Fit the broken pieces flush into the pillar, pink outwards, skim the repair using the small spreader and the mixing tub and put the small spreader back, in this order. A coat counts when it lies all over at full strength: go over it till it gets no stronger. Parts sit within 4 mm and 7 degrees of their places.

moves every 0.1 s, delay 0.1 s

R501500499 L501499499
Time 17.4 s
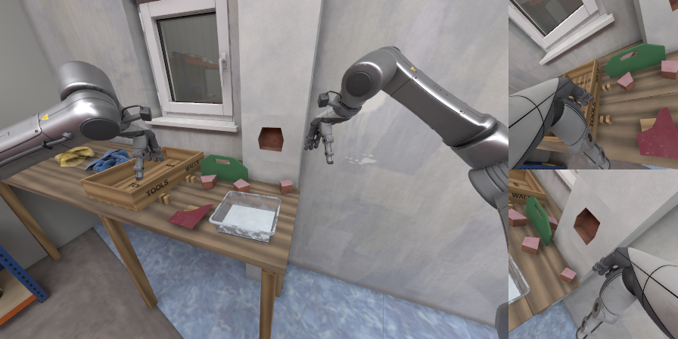C527 R549547373500600500487500599104t509490633i525612635m507613635r489613631e620538311 L423553364500600500513500401104t509510633i525388635m506387635r489387631e365543289

B502502499
B504507496
B508514491
B511522486
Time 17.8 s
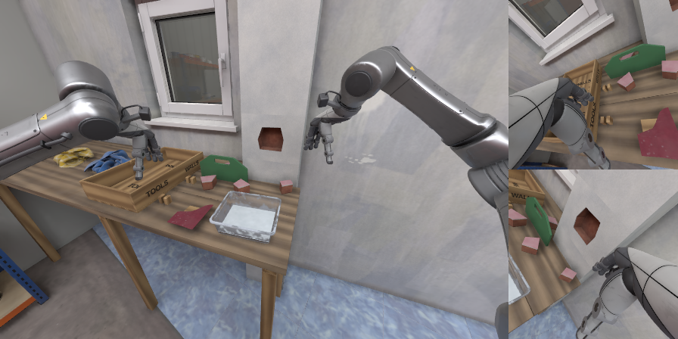C527 R549547373500600500487500599104t509490633i525612635m507613635r489613631e619538312 L422553364500600500513500401104t509510633i525388635m506387635r489387631e364543288

B514530481
B517538477
B520544474
B522549471
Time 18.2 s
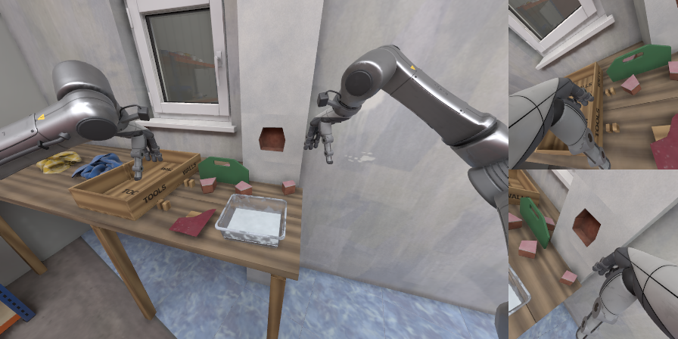C527 R548547372500600500487500599104t509490633i525612635m507613635r489613631e620537311 L422553363500600500513500401104t509510633i525388635m506387635r489387631e364543285

B524554467
B527558465
B529561463
B530563462
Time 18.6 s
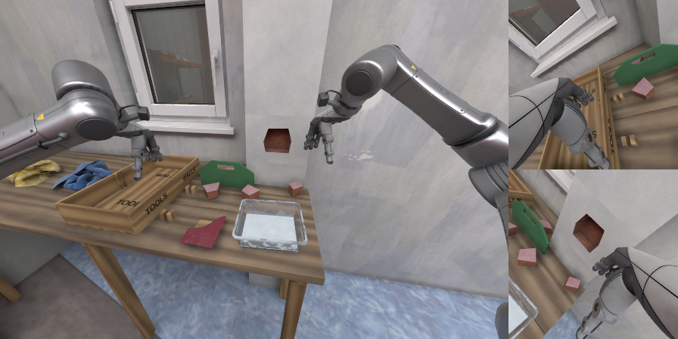C527 R549547372500600500487500599104t509490633i525612635m507613635r489613631e621537311 L422553363500600500513500401104t509510633i525388635m506387635r489387631e365543285

B531564461
B531564460
B531564460
B530562462
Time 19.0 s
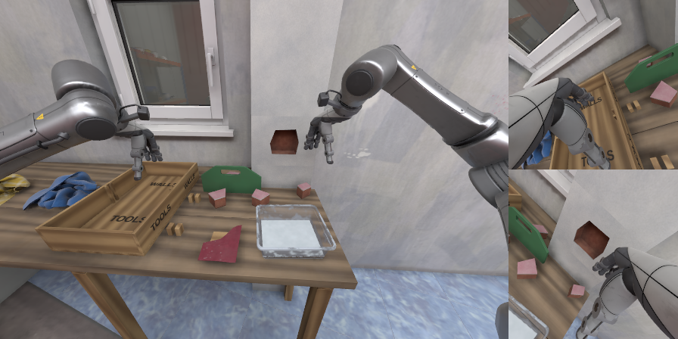C527 R549547372500600500487500599104t509490633i525612635m507613635r489613631e619537310 L422553363500600500513500401104t509510633i525388635m506387635r489387631e363543287

B529560464
B527557465
R501499499 L501499499 B525553468
B522548471
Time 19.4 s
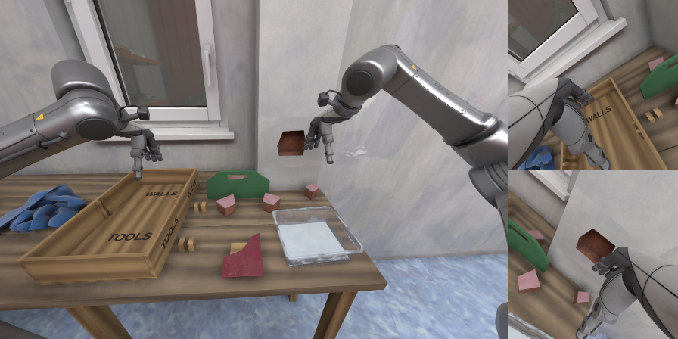C528 R549547372500600500487500599104t509490633i525612635m507613635r489613631e621537311 L422553363500600500513500401104t509510633i525388635m506387635r489387631e366543285

B520542474
B517535478
B513529482
B510522487
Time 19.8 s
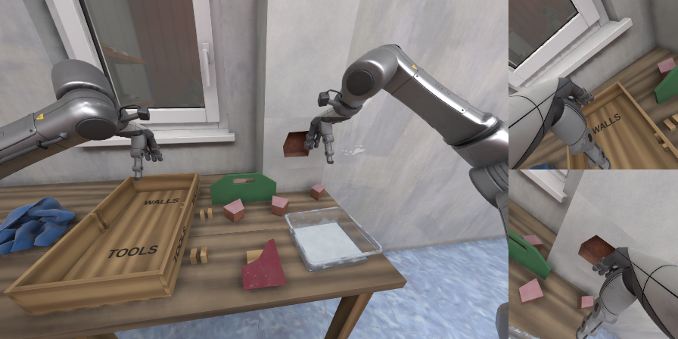C527 R549547372500600500487500599104t509490633i525612635m507613635r489613631e620537310 L423553363500600500513500401104t509510633i525388635m506387635r489387631e364543287

B506514491
B503507496
hold
hold
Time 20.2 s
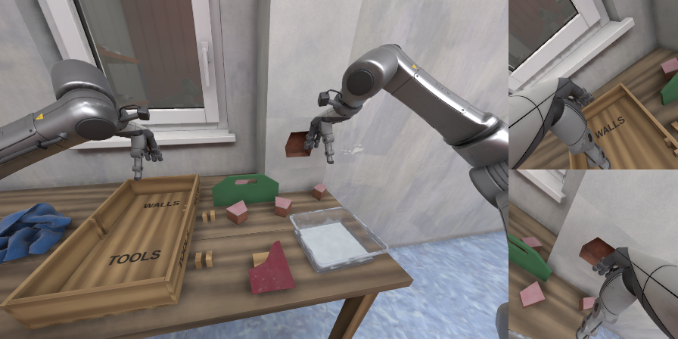C528 R549547372500600500487500599104t509490633i525612635m507613635r489613631e620537310 L423553363500600500513500401104t509510633i525388635m506387635r489387631e364543287

hold
hold
hold
hold
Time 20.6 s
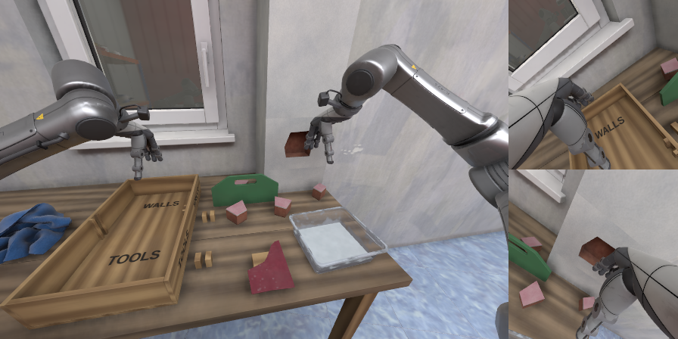C527 R549547372500600500487500599104t509490633i525612635m507613635r489613631e619537310 L422553363500600500513500401104t509510633i525388635m506387635r489387631e363543287

Rr500495501
Rr499471498
Ri501500500r499437474
Rr501438447
Rr505465447
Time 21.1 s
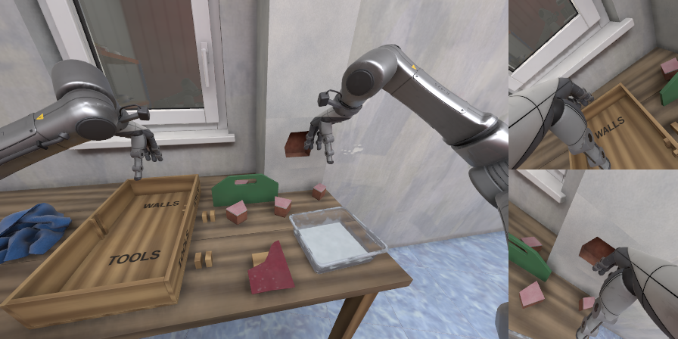C527 R549547372500600500487500599104t509490633i525612635m507613635r484579628e619537310 L422553363500600500513500401104t509510633i525388635m506387635r489387631e363543287

Rr503493468
Rr499498490
Rr500500495
R495499498t501505501i500497501m500497500
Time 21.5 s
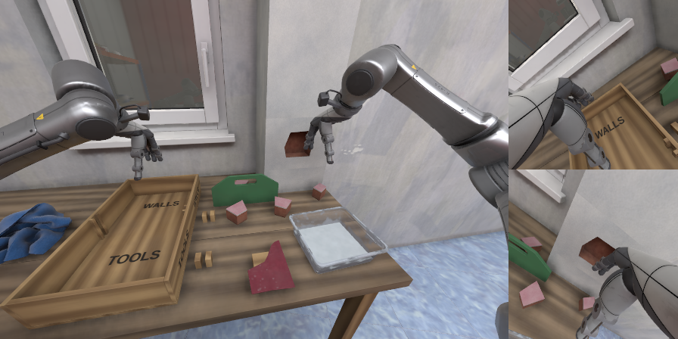C527 R549547372500600500487500599104t509490633i526612635m507613635r490544575e619537310 L422553363500600500513500401104t509510633i525388635m506387635r489387631e363543287

R483499497500501500500t501508501i500493501m500494500
R469499495500503500500t502510500i500490500m500491500r500500499
R456498494500504500500t502510500i500490500m500490500
R449498493500504500500t502509500i500491499m500489500
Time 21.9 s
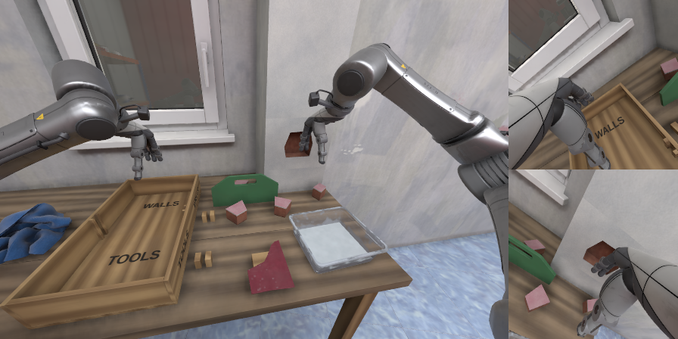C527 R542547371500600500489500599092t510498634i526604636m506607635r489544572e614536314 L422553363500600500513500401104t509510633i525388635m506387635r489387631e363543287

R446498492501504500500t501504500i500496500m500495500e460483522
R446498492501504500500t501503500i500496500m500495500e462473515
R447498492500504500500t500506500e458474514
R447498493500504500500t500501500i500500499m500499500e455476513
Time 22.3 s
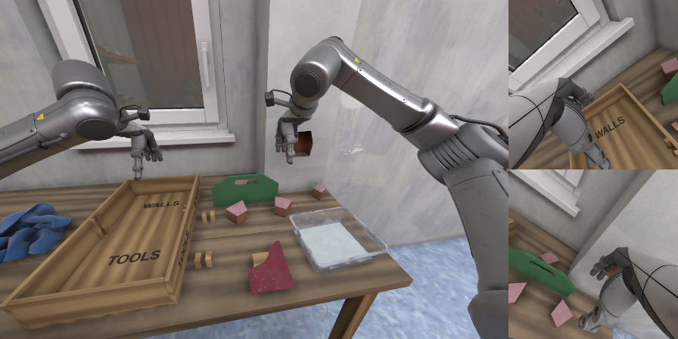C528 R520546369500600500495500600076t511506634i526597636m506598635r489544571e599528323 L422553363500600500513500401104t509510633i525388635m506387635r489387631e363543287

R447499496500505500500t500502500i500499500m500498500e452480512
R450500505501505501500t500498500m500499500
R459503521501505501500
R471505537500505501500
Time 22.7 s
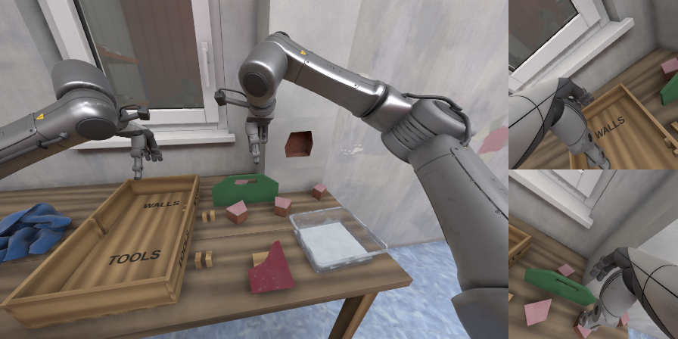C527 R497546369501600500502500600071t512508634i526595635m506595635r489544571e579520329 L422553363500600500513500401104t509510633i525388635m506387635r489387631e364543287

R483506547500505501500
R491509550501504501500
R495516549502504501500
R497525542502504500500
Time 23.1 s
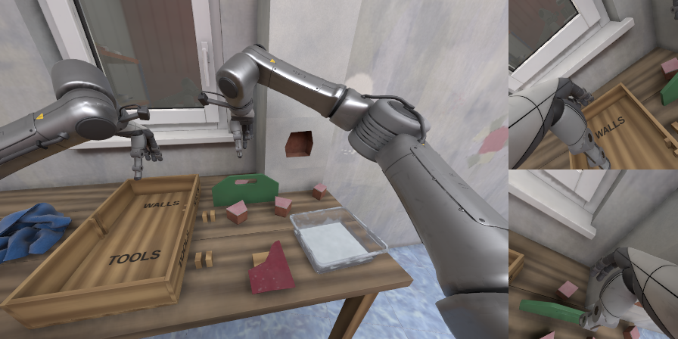C528 R488548385500600499509501600072t511507634i526595636m506595635r489544571e564521332 L423553363500600500513500401104t509510633i525388635m506387635r489387631e364543287

R499538528
R500548515
R503551506501500501500
R503546501
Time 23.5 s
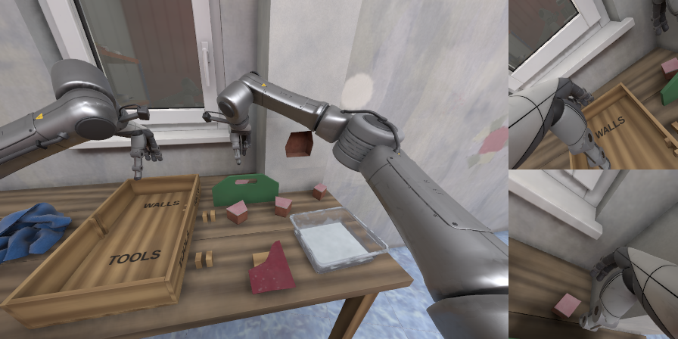C528 R486564400501600499513500599072t511507634i526595636m506595635r489544571e559529335 L423553363500600500513500401104t509510633i525388635m506387635r489387631e364543287

R502535499
R501522499
R501509499
hold
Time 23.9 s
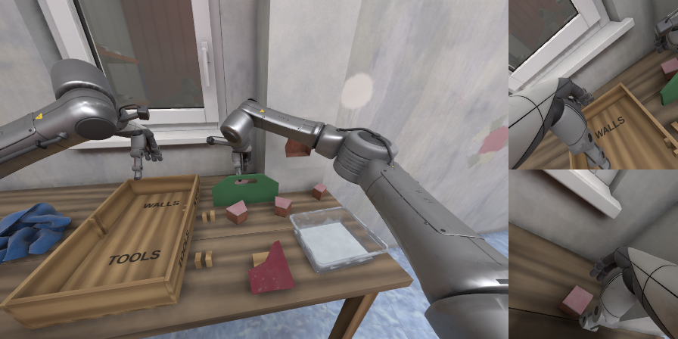C528 R486580401501600500513500599072t511507634i526595636m506595635r489544571e562537337 L423553363500600500513500401104t509510633i525388635m506387635r489387631e364543287

hold
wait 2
R502499499
R502498498
R502498498
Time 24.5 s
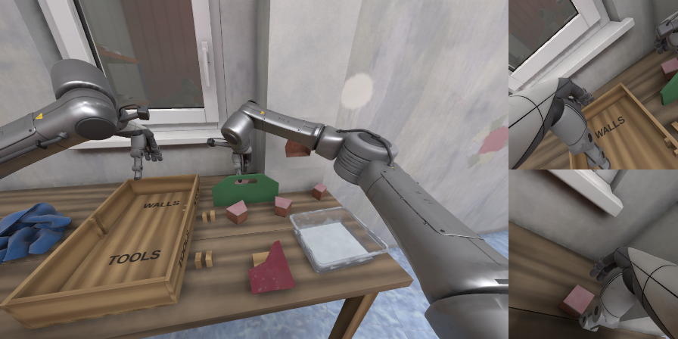C528 R487581401500600500513500599072t511507634i526595636m506595635r489544571e562537337 L423553363500600500513500401104t509510633i525388635m506387635r489387631e364543287

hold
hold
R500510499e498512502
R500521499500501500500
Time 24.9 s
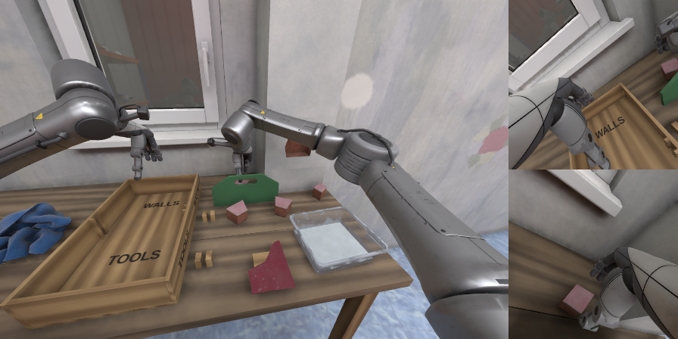C528 R487581401500600500513500599072t511507634i526595636m506595635r489544571e562537337 L423553363500600500513500401104t509510633i525388635m506387635r489387631e364543287

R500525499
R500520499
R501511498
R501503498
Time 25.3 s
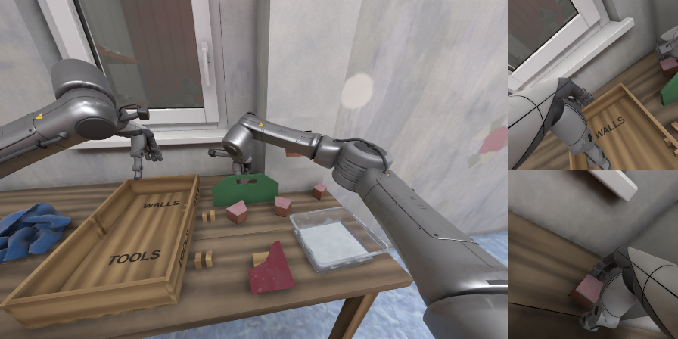C528 R487590401501600500514500599073t511507634i526595636m506596635r489544571e562543337 L423553363500600500513500401104t509510633i525388635m506387635r489387631e364543287

hold
hold
R500488499i500498500m501498500
R500478499m501497500
R501474499
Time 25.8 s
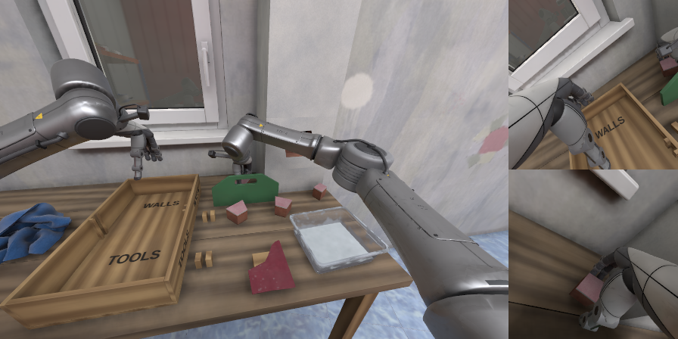C528 R486589400500600500514500599073t511507634i526595636m507596635r489544571e562542337 L422553363500600500513500401104t509510633i525388635m506387635r489387631e364542287

R501479498
R501487499i500501500m500501500
hold
hold
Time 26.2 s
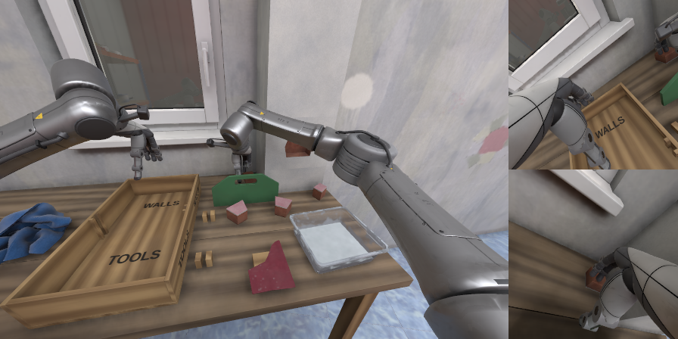C527 R486581400500600500514500599071t511507634i526594636m507594635r489544571e562538337 L422553363500600500513500401104t509510633i525388635m506387635r489387631e364543287

hold
hold
R500500503501498496500t500502500m499499500
R499501508501496492500t500507500i500497500m499496500r500500499
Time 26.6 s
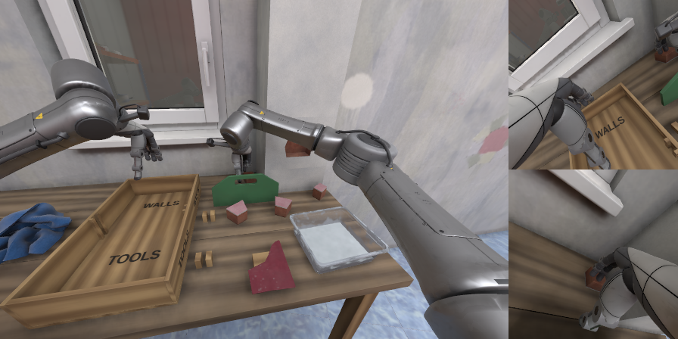C528 R486581400500600500514500599072t511507634i526595636m507595635r489544571e562538337 L423553363500600500513500401104t509510633i525388635m506387635r489387631e364543287

R497503512502494487500t500502500i500499500m500499500r499500500
R496504514502493484500t500499500r500500501
R495504515502492483500r500500501
R496504516502492483500
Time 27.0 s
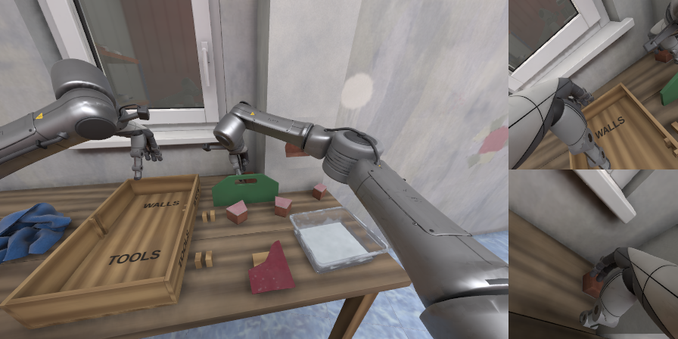C528 R486582405515599502507497600066t512511634i526593636m507593635r489544571e553536337 L423553363500600500513500401104t509510633i525388635m506387635r489387631e364542287

R496505516501492483500
R497505516501492483500
R497505515500492483500
R498505514500493484500
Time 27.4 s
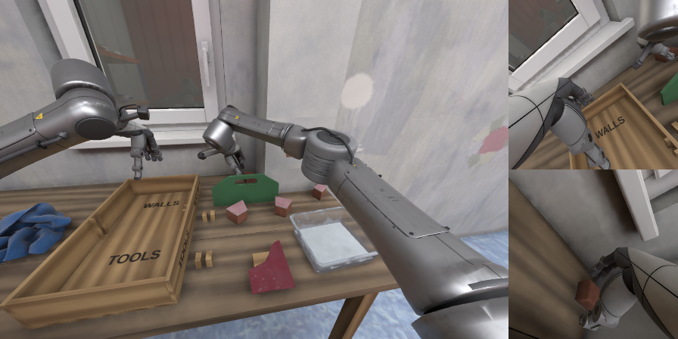C528 R485584413542591506493497600069t512508634i526594636m507593635r489544572e539536336 L423553363500600500513500401104t509510633i525388635m506387635r489387631e364542287

R503508511500495488500
R511511508501497493500
R517513505501498497500
R518513502
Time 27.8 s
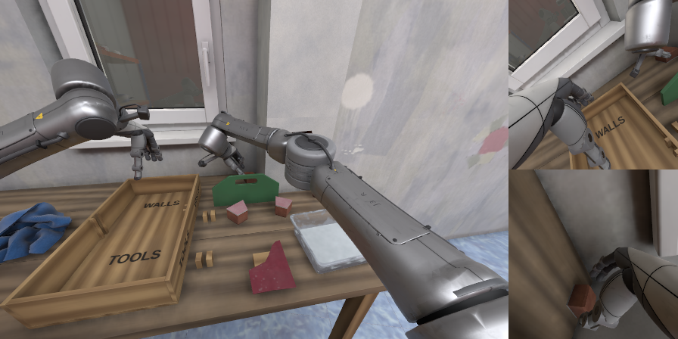C528 R487588419557582508486500599069t512508634i526594636m507593635r489544572e530538334 L423553363500600500513500401104t509510633i525388635m506387635r489387631e364542287

R517513501
R515511501
R510506500
hold
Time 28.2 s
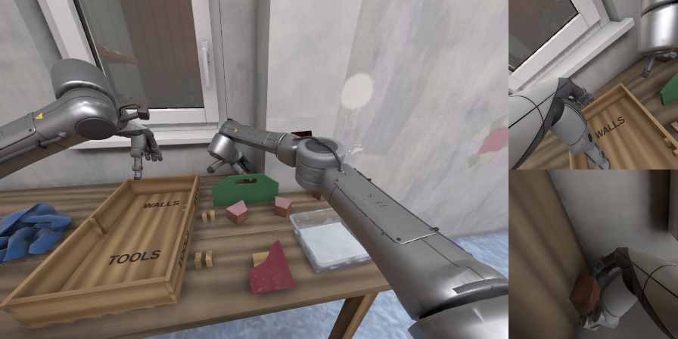C528 R494593420558581509484500599069t512508634i526594636m507593635r489544572e537540336 L423553363500600500513500401104t509510633i525388635m506387635r489387631e364542287

hold
hold
Rt501503500i500497500m500496500
Rt501505500i500495500m500495500
Rm500495500
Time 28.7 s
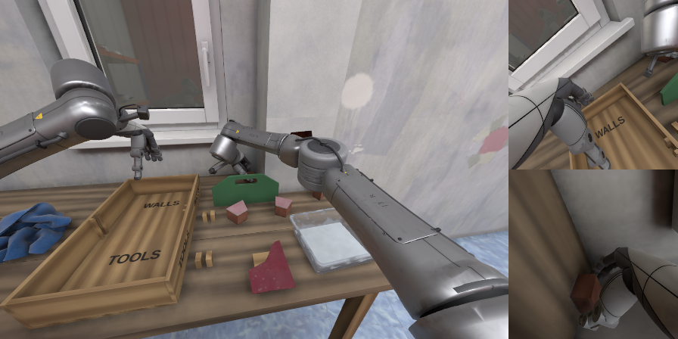C528 R494594420558581509485500599069t512508634i526594636m507593635r489544572e538540336 L423553363500600500513500401104t509510633i525388635m506387635r489387631e364542287

Rt501504500i500495500m500495500
Rt501504500i500495500m500495500
Rt501504500i500495500m500495500
Rt501504500i500495500m500495500
